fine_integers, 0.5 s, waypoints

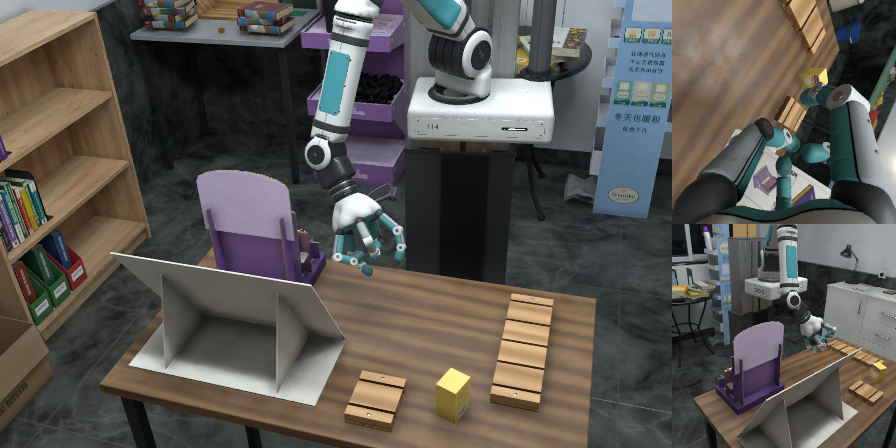R 519 -125 182, 46 49 -74, 88 -38 30, 31, tips 0 17 125, 41 -13 147, 16 22 108, -16 22 108, -41 -14 147. Base. Camera 1665 84 1035, -81 -21 -54, -21 98 -6
51941,-12516,18199,-22652,-16699,-10745,3093,0,1664,12484,4101,-1273,14664,1580,2193,10849,-1588,2150,10797,-4083,-1357,14665,0,0,0

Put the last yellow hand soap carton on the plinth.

60924,-6281,16585,-16257,-24485,-11541,3107,0,1619,12442,4141,-1284,14634,1618,2184,10879,-1590,2160,10789,-4078,-1363,14659,-8,-14,0
